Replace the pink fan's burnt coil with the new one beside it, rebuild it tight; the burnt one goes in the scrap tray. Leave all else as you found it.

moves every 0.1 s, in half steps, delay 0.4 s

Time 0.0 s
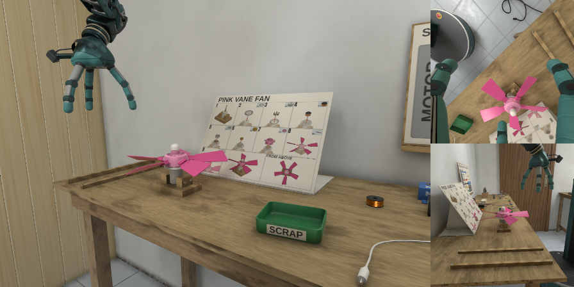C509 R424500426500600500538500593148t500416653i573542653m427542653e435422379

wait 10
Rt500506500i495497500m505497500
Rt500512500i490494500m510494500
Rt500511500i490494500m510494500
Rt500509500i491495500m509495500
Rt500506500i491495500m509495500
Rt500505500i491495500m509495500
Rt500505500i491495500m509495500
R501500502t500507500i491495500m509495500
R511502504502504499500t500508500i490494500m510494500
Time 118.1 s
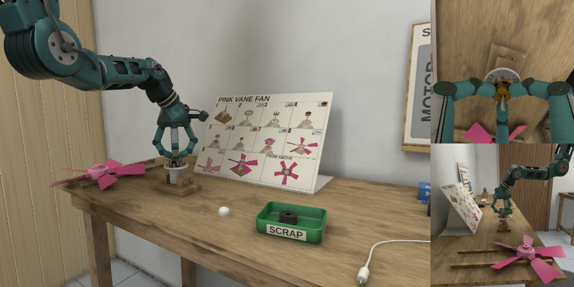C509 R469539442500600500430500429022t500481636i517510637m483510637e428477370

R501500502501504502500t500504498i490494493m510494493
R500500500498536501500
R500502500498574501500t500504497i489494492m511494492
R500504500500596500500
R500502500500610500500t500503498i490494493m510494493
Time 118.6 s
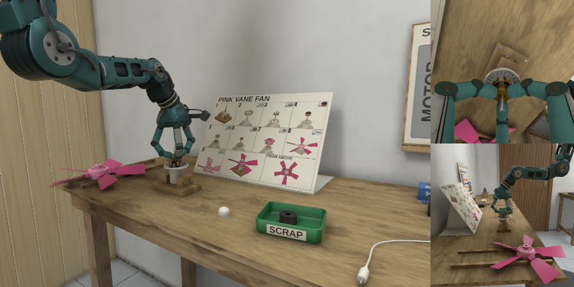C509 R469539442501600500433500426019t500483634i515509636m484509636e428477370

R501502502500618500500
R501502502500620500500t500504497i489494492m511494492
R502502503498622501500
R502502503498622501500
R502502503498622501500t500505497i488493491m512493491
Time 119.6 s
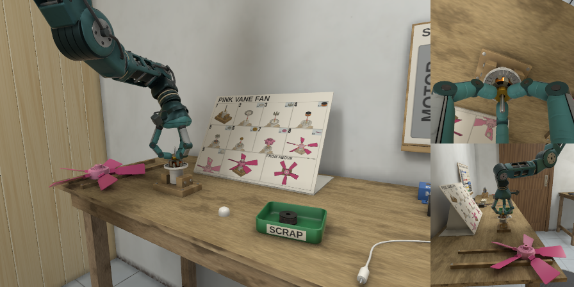C509 R468540442500600501451499587019t500482634i515509635m484509635e438462400

R506500501501622502500
R506500501501620502500
R506500501501622502500
R506500501501622502500
R504502499503622500500
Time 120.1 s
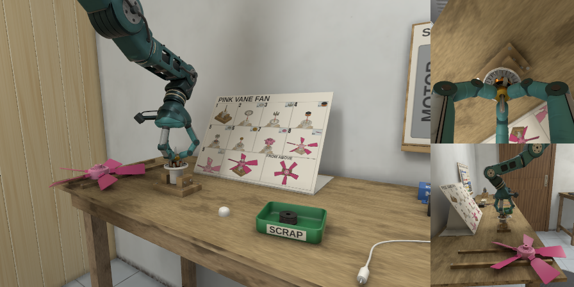C509 R468540442501600500558500582019t500482634i515509635m484509635e450454404

R504502499503622500500
R504500499503622500500i487493490m512493491
R504500499501622502500
R503500498502622499500
R503500498502620499500
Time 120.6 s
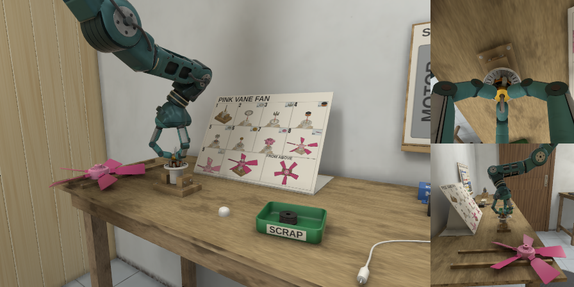C509 R469540443501600500599499484019t500482634i515509635m484509635e446467387

R502500499502616499500t500503498i493496495m507496495
R502500499502608499500t500501500i499500500m501500500
R502500499503592498500t500499500i501500500m499500500
R502500499504526499500t500498500i502501500m498501500
R500502500503450500500t500497500i503502500m498501500
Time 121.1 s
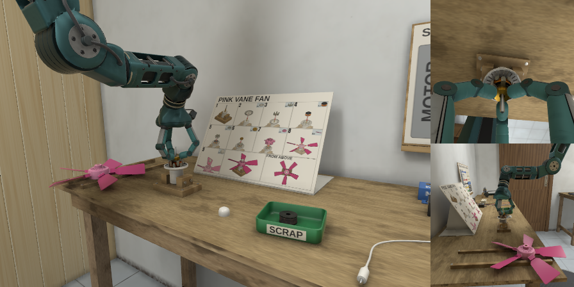C509 R469540442500600499529499404019t500482634i515509635m484509636e434476372

R503502500500408500500t500497500i503502500m497501500
R501500502500390500500t500494501i506503500m495503500
R501500502500382500500t500494502i505503501
R501500502500380500500t500496502
R501498502500380500500i502501501m498501501
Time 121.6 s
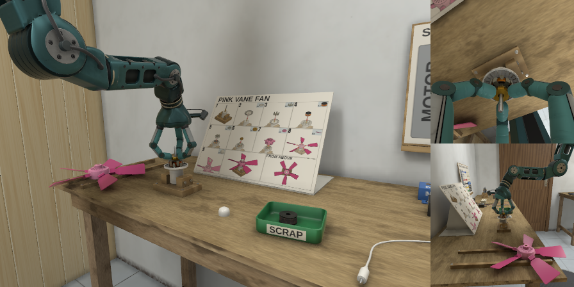C509 R469540442500600500508500400024t500479634i517510636m482510636e433476372

R500498503498380501500
R500500503498380501500
R501500502498380501500
R500498500500380500500
R498498501500380500500
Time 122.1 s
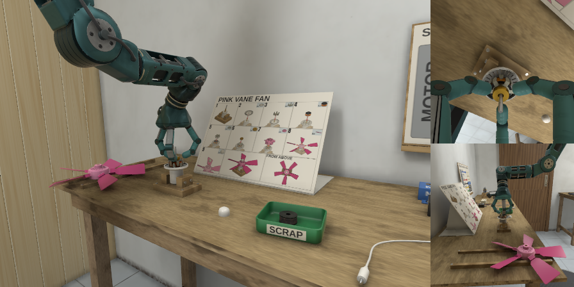C509 R469540442501600500592499461036t500473636i522513636m477513636e446467387

R497498500498380501500
R498498501498380501500
R498500501500380500500
R498500501500380500500
R499500498500382500500
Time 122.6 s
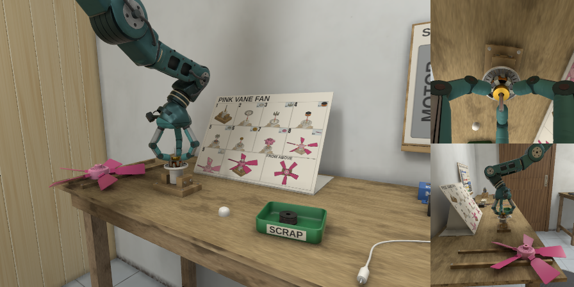C509 R469540442500600501575499567036t500473636i523513637m477513637e450453404

R499500498502382499500
R499500498500380497500
R499500498500380497500
R499500498500380500500
R499502498500380500500
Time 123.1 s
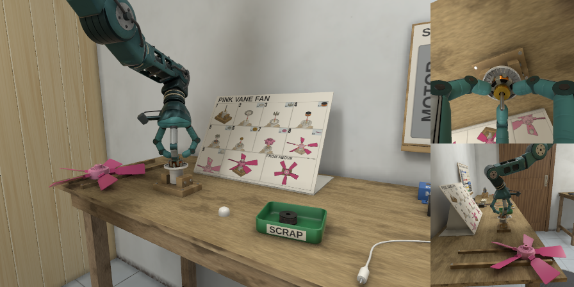C509 R469540443499600500473499596036t500473636i523513637m477513637e439461401

R500500497500380500500t500506500i496497500m505497500
R499500496500380500500
R500500497502386499500i495497500
R500502500502394499500t500503500i496497500m505497500
R502500499502406499500m503498500
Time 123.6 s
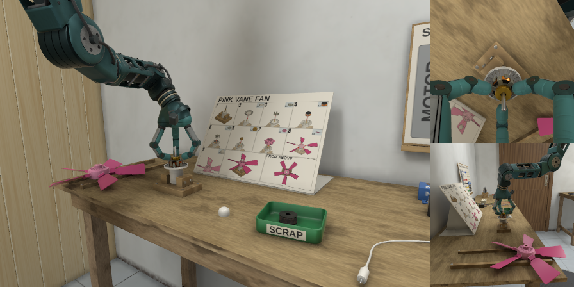C509 R469540443499600500401499517036t500474636i523513637m477513637e430473382

R503500500502440499500t500498500i499500499m501500499
R503500500t500502498i494497496m506497496
R502502499501496502500t500507494i487493490m513493490
Rt500513491i482489485m519489484
hold
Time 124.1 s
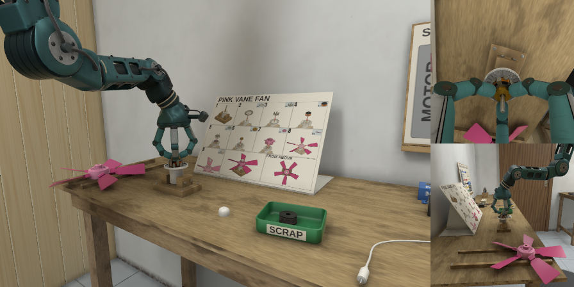C509 R469540442500600500430500429023t500480636i517510637m483510637e428477371

R500500500500506500500t500507496i486492489m515491488
R500500500498538501500t500505497i487493491m514492490
R500500500498576501500i488493492m513493491
R500500500500600500500t500503498i490494493m511494492
R500500500500612500500t500504498i489494492m512493491
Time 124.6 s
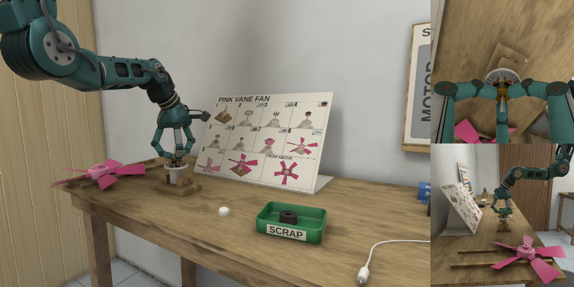C509 R469540442500600500433500426020t500483634i515509635m483510636e428477370

R501500502500618500500t500505497i487493491m513492490
R501500502500620500500t500506497i486492490m515492489
R501500502500620500500
R502500503500622500500
R502500503498622501500t500505497i487493490m514492490
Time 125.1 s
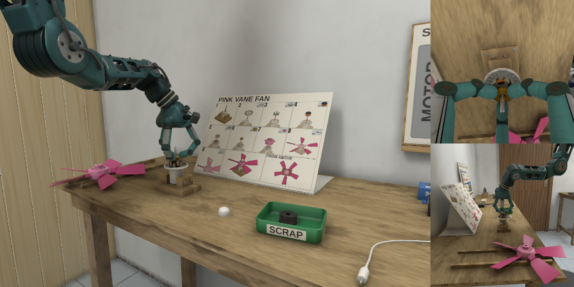C509 R469540442499600500400499497020t500483634i515509635m483510636e429473382

R502500503501620502500
R504500505501620502500i487493491m513493490
R505500503501620502500
R505500503501620502500
R505500503501622502500
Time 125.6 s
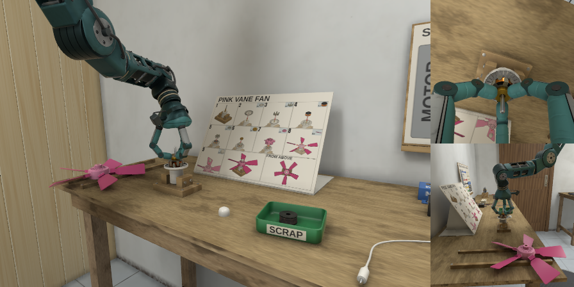C509 R469540442500600500454500589020t500483634i515509635m484509636e438461401

R507500502501622502500
R506500501503622500500
R506500501503622500500
R506500501503622500500
R506500501503624500500i487493491
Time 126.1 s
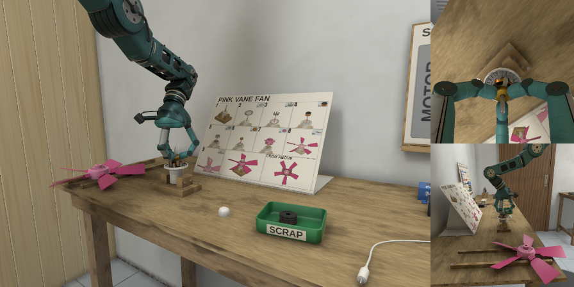C509 R468540442500600499559500581020t500483634i515509635m484509636e450453405

R504500499503624500500m512494491
R503502500503622500500
R501502502504622499500
R500502500504624499500
R501504502504624499500
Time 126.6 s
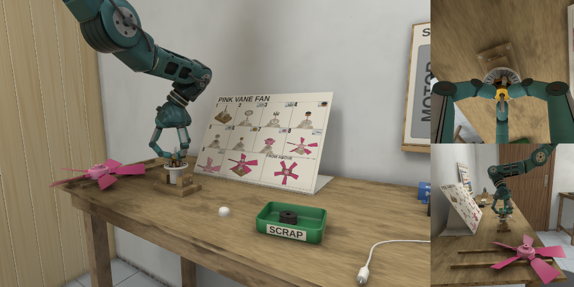C509 R469540442501600499598499482020t500481635i515509635m485509635e446467387

R500502503502618499500t500508495i490494492m510494493
R500502503502610499500
R501502504504596499500
R501502504506558498500
R501502504503522498500
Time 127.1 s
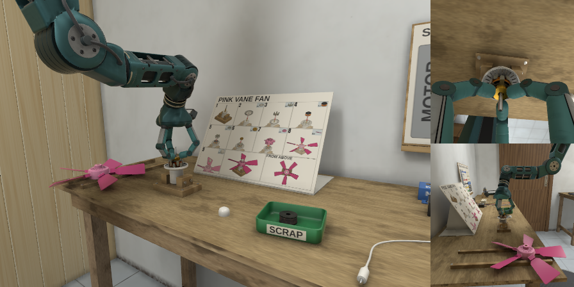C509 R469539442500600499527499404020t500480635i514508635m485509635e434476372

Rt500508495i490493492m512493492
hold
R501500502500500500500
hold
Ri490493492m511492492
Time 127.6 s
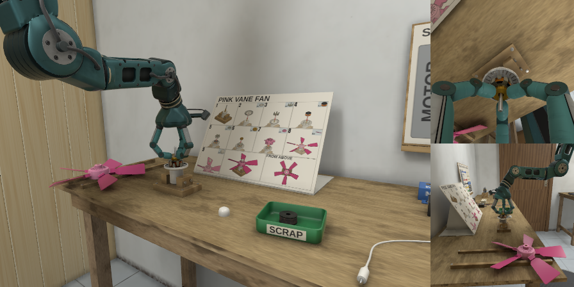C509 R469539442500600500473500404020t500480635i514508635m484509636e430477369

Ri490493492m511492492
R500500500500500500500i490493492m511492492
Ri490492492m511492492
Rt500509495i490492492m511492492
Ri490492492m511492492
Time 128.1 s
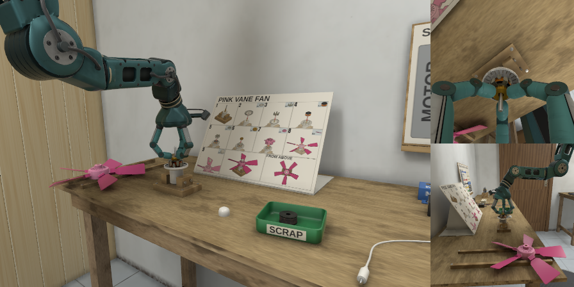C509 R469539442500600499473499404020t500480635i514508635m484509636e430477369

Rt500508495i491493493m510492492
Rt500504498i495496497m505496497
R502502503502502499500t500499500i499500500m501500500
Ri501501500m499501500
Rt500498500i502501500m498501500
R501486504t500497500i503502500m498501500
R500458503t500499500i501500500m499500500
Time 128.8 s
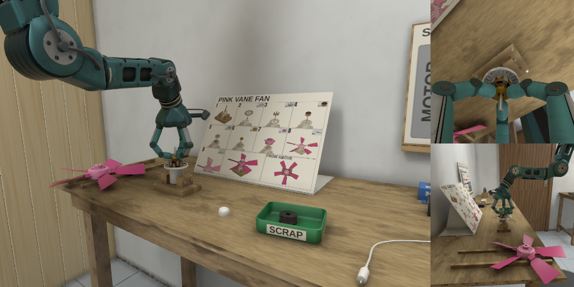C509 R469539442500600499474499404020t500480635i514508635m484509636e429477369

R489440506500494500500t500495500i506503500m495503500
R470434511500486500500t500496501i506503501
R447448524500476500500m496502501
R428476534498468501500t500499501
R414498539498464501500
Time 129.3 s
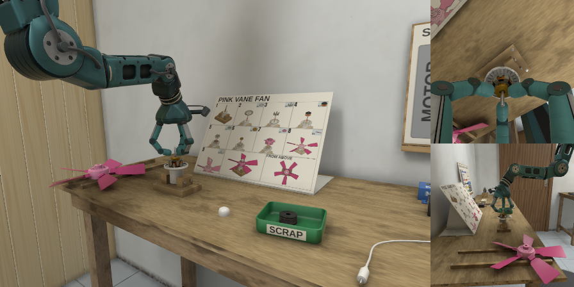C509 R469534443500600500473500404025t500478635i516509635m482510636e429477369

R411508542500464500500i501501500
R411512542501466502500
R411512539501466502500
R411512539501464502500
R412512541501464502500
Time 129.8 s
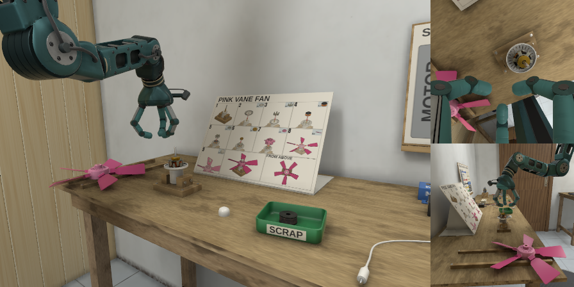C509 R451526451501600500500500400035t500474636i522513636m478513637e426477373

R414512542500464500500
R412512541500466500500
R412516541501466502500
R413522538500464503500
R422530536501466502500
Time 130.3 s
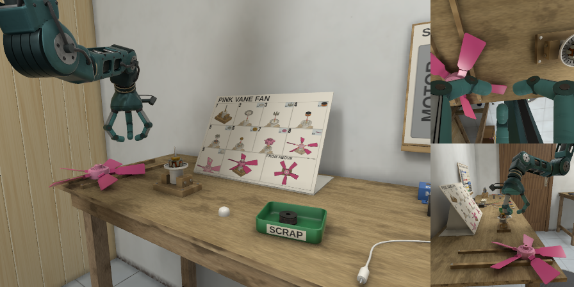C509 R427529462501600500532500405036t500474636i523513636m478513637e422474381

R435538531501470502500
R455544520501476502500
R476542511501480502500
R490528503500488500500
R498510501
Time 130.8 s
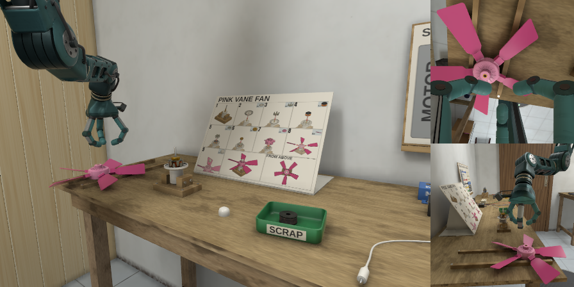C509 R405535472501600500561500421036t500474636i523513636m478513637e417468394

hold
R502500499501500502500
hold
hold
R499514498
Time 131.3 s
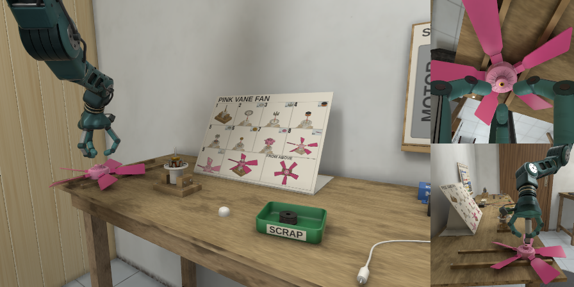C509 R399543475501600500570499429036t500474636i523513636m478513637e415465400

R498534497t500501500m501500500
R498544497t500505500i496498500m504497500
R499542498
R500528500t500504500i496498500m504497500
R500512500t500503500i496498500m505497500
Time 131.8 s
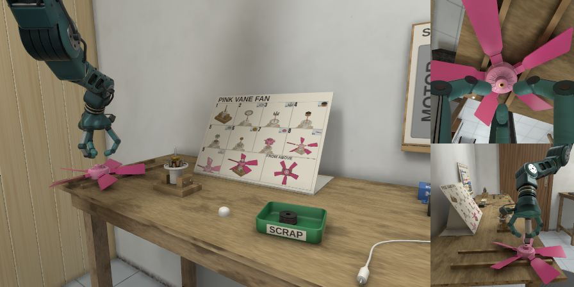C509 R399545475500600500570500429036t500474636i523513636m478513637e415464400

Rt500503500i496498500
Rt500503500i496498500m502499500
Rt500502498i495497497m505497496
Rt500508494i489493491m513493490
Rt500511492i485491487m517490486
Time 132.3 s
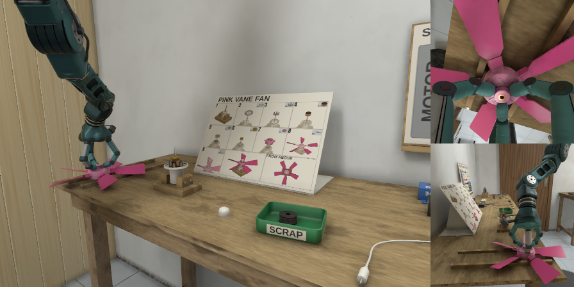C509 R399553474500600500570500429023t500480636i518510636m484509637e415461405

R501488502t500509494i488493491m513492490
R503468500t500508495m512493491
R517448492t500507495i489494492m511493492
R535436483i490494493m510494493
R557436473
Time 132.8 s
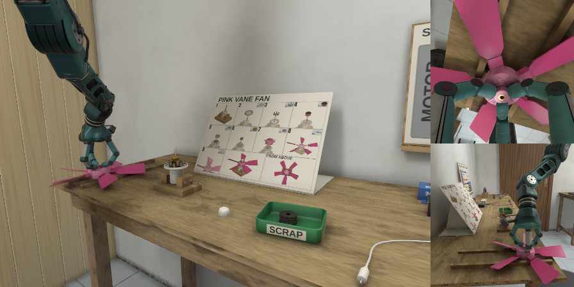C509 R399552474500600500570500429018t500482635i515509635m486508635e415461404

R578442464i489494492m511493492
R590452460t500508494i488493491m512493491
R595458459t500508495
R596462458i489493492m512493492
R598464456
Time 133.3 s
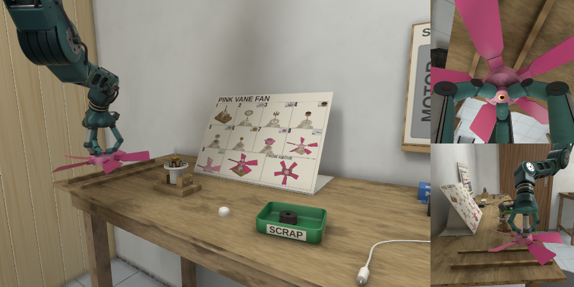C509 R408538470500600501570501429018t500482635i515509635m486508635e420470390

R598464456
R596464458
R596466458t500507495i490494492m510494492
R599466458
R596472460
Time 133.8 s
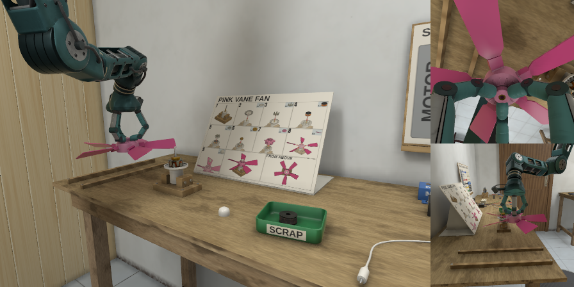C509 R434527458500600501570501429018t500482635i515509635m486508635e428474381

R586482463
R568498470
R545514480
R524518489
hold
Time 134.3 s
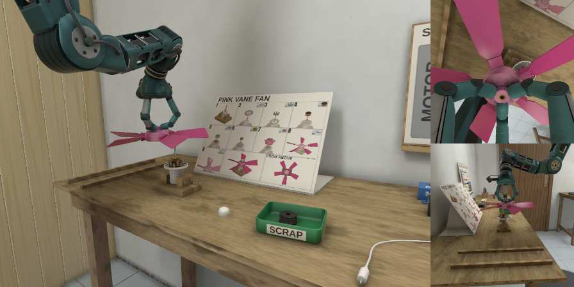C509 R460519446500600501570501429018t500482635i515509635m486508635e438473379

hold
hold
hold
hold
Ri490493492m510493493
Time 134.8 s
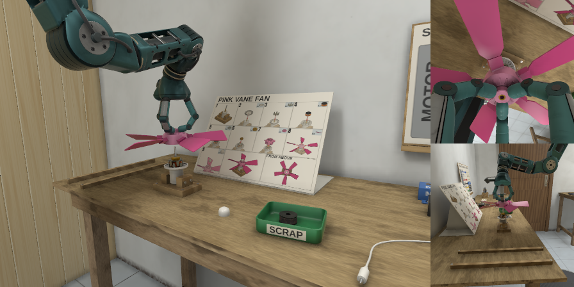C509 R469521442500600500570500429018t500482635i515509635m486508635e440472378

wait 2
R499506498
R498514497
R499522498
R500528500
R500532500
R499532498
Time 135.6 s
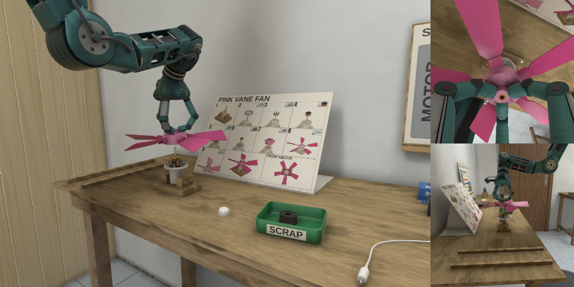C509 R468522442500600500570500429018t500482635i515509635m486508635e440473378

R500532500
R500532500
R498530501
R498526501t500506496i492494494m508495495
R500516500t500502499i497498499m503498499
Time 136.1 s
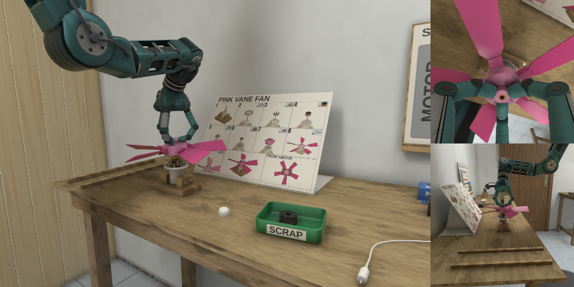C509 R468530442500600500570500429018t500482635i515509635m486508635e440473378

Rt500499500i501500500m499500500
Rt500498500
Rt500498500i502501500m498501500
Rt500498500i502501500m498501500
Rt500495500i505503500m493504500
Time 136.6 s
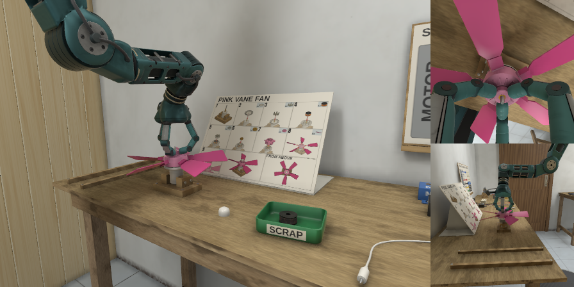C509 R468537442500600500570500429019t500481635i516509635m486508636e440473378

Rm492504501
Rt500497501i503502501m492504501
Rm495503501
R500498500t500499501m496502501
R500476500
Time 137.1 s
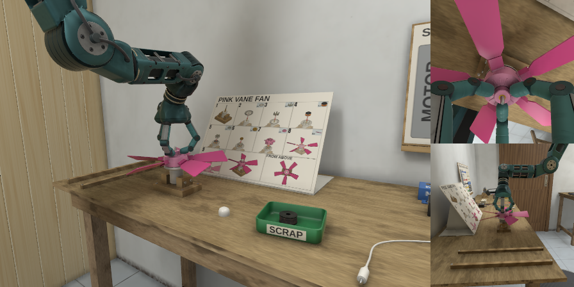C509 R468537442500600500570500429031t500476635i520512635m480512636e440473378

R500452497t500499500i501501500m500500501
R517446476500512500500m502499500
R536456449498526501500
R552476426498534501500
R560496417500538500500
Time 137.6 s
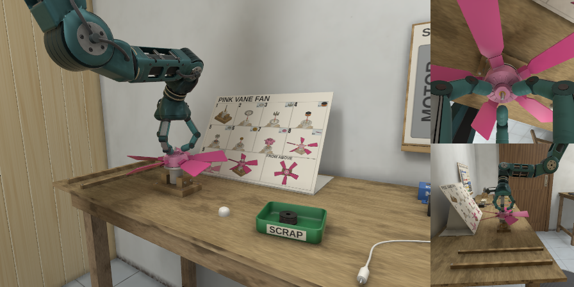C509 R468532442500600500570500429037t500474636i522513636m475515637e439473377

R563510412499538498500
R565514414499538498500
R561520416499538498500
R560528417500538500500
R555544424500538500500
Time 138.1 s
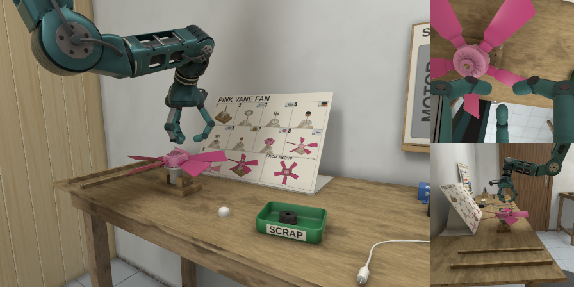C509 R482527423500600500546500411037t500474636i523513636m476514637e438476367

R547562433497536500500
R534572453497532500500
R521572471499528498500
R510560487499522498500
R503546495499516498500
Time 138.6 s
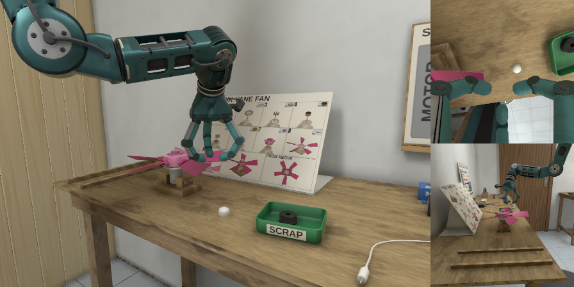C509 R497537402499600500512500401037t500474636i523513636m476514637e438477359

R502524499500510497500
R500508500
hold
hold
R502514499
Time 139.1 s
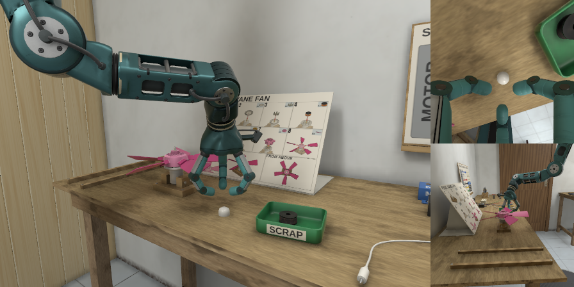C509 R500551397499600500493500400037t500474636i523513636m476514637e439477358

R503530500
R503540500
R502542499t500502500i498499500m503498500
R502536499t500505500i496498500m505497500
R500528500
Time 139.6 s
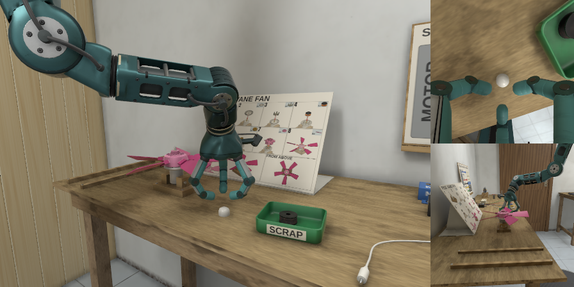C509 R500554397500600500492500400037t500474636i523513636m476514637e440477359

Rt500504500i496498500m505497499
R500504500t500503500i496498500
Rt500500499i497498499m503498498
Rt500507495i489493492m512493492
Rt500513491i482489485m519489485
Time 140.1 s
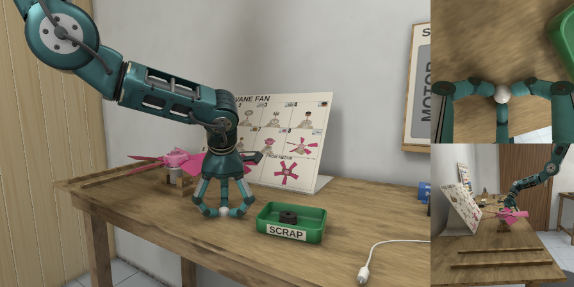C509 R501563397500600500492500400027t500479636i519511636m481511637e444476360

Rt500514491i482489485m518489485
R498496501t500511494i485491489m516491489
R498472501t500509494i486492490m514492490
R498444501t500508495i488493492m512493492
R496420508t500506496i490494493m510494493
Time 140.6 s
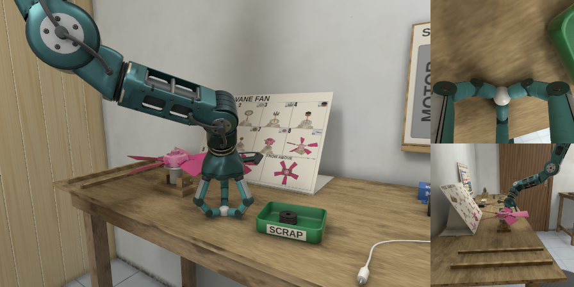C509 R501563397500600500492500400019t500481635i516509635m485509634e444476360

R488406517t500505497i492495495m509495494
R478404530t500504498i493496496m507496495
R466410544i494496496m507496496
R454426561t500503498m506496496
R445444576i495497497
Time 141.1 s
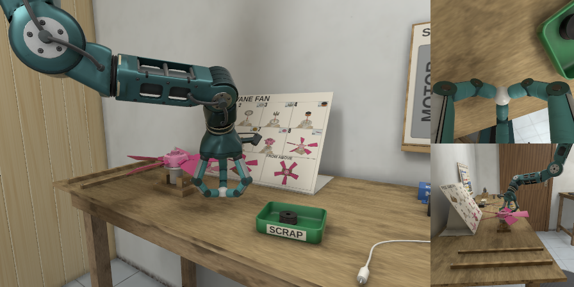C509 R499547399500600500493500400019t500481635i516509635m485509635e437477358

R440462585t500503499m505497497
R437474588
R437480588
R438484587
R443494580
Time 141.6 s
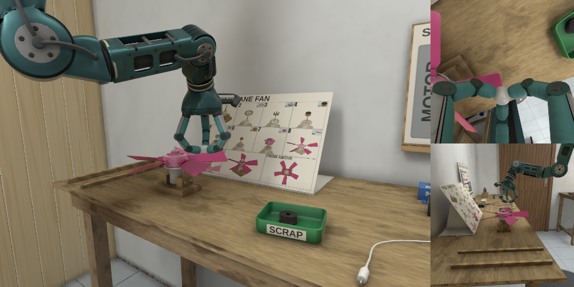C509 R487528416500600500492500400020t500481635i516509635m485509635e432478361

R450504569t500502498i496497498
R466516547m504497497
R481522528i496498498
R491516512t500503499m505497497
Ri495497497
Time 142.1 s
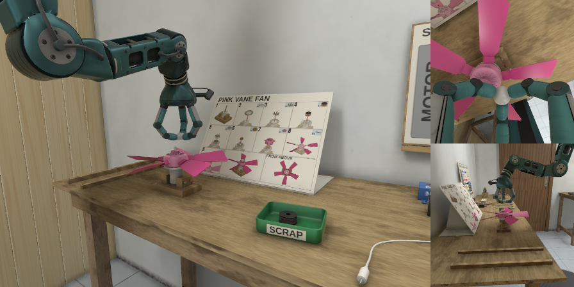C509 R471526439500600499492499400020t500481635i516509635m485509635e431477368

R499500498m506497496
Rt500503498
hold
Rm505497497
R500504500
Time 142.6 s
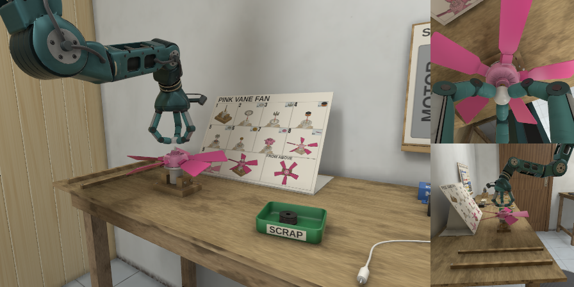C509 R468529442500600500492500400020t500481635i516509635m485509635e431477370

R502510499
R502514499
R500514500
R500514500
R500514500
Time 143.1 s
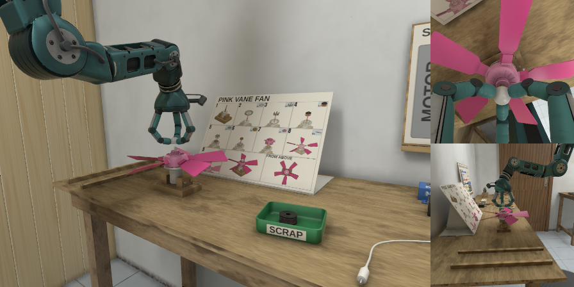C509 R468530442500600500493500400020t500481635i516509635m485509635e431477370

R500508500t500502499i497498498m503498498
R500502500t500499500i499500500m501500500
Ri501500500m499500500
Rt500498500i501501500m499501500
Rt500498500i502501500m498501500
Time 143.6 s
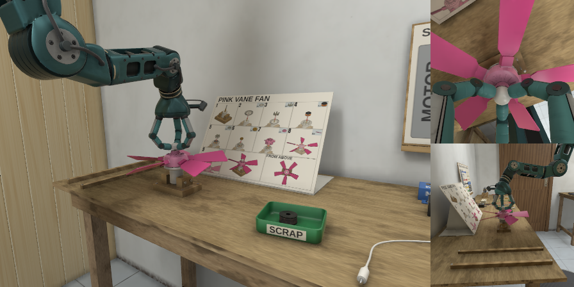C509 R468533442500600500492500400020t500481635i516509635m485509635e431477370

hold
hold
Ri501501500m498501500
Rt500500501
R500498500m498501501
